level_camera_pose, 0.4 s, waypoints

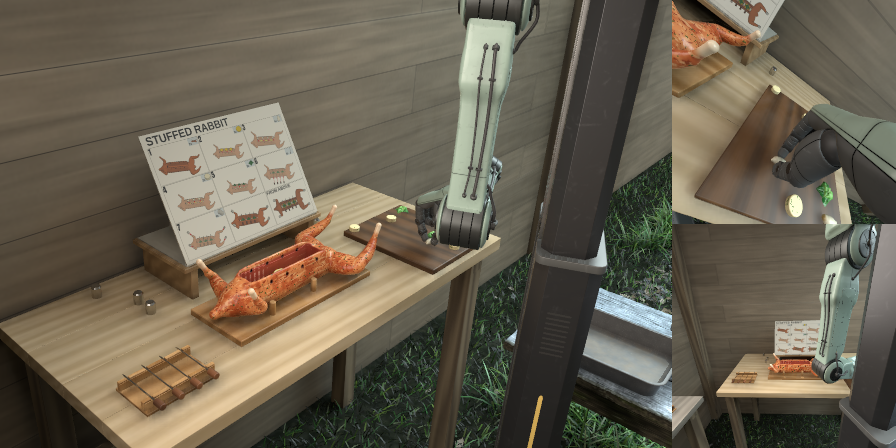R 282 790 1566, 2 100 0, -67 1 75, 1, tips 19 42 149, 22 71 150, 8 52 85, -13 49 76. Base. Camera 839, 2 44 90, 100 -4 0
R570697641502600500433501575001t500500500i500500500m500500500r500500500 B500500500

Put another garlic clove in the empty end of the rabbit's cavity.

R560697652502600500472501596000t500503500i500496499
